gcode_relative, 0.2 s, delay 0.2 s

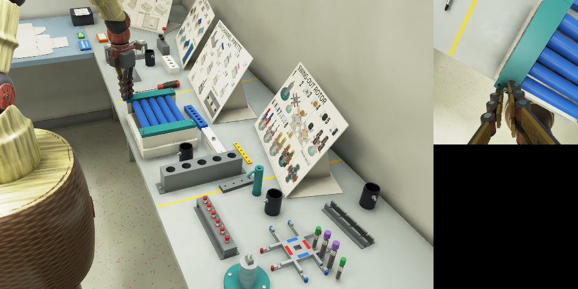R 397 537 124, -1 0 -100, 55 -84 0, 8. Base. Camera 205 -851 886, 31 75 -59, 93 -36 3

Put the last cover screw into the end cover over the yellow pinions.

G91 G1 X-0.1 Y0.8 Z0.0 A0.0 B-0.2 C-7.0 S5.2
